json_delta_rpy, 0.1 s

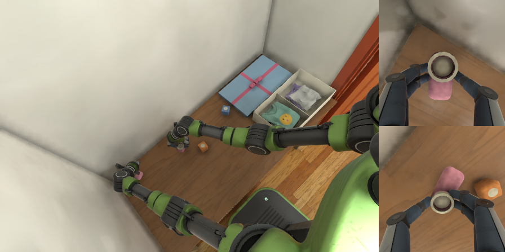R 658 98 80, -1 -1 -100, -59 -81 2, 33, tips 0 -26 145, 12 22 146, -12 25 146. L 729 384 59, 27 12 -96, 41 -91 0, 41, tips 0 29 145, 12 -30 147, -12 -30 146. Base. Camera 166 241 1257, 41 -20 -89, -67 -73 -15

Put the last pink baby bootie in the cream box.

{"right": {"position": {"x": 0.0, "y": -0.2, "z": 8.4}, "grip": 0.14}, "left": {"position": {"x": 0.1, "y": -0.2, "z": 8.7}, "grip": 0.21}}
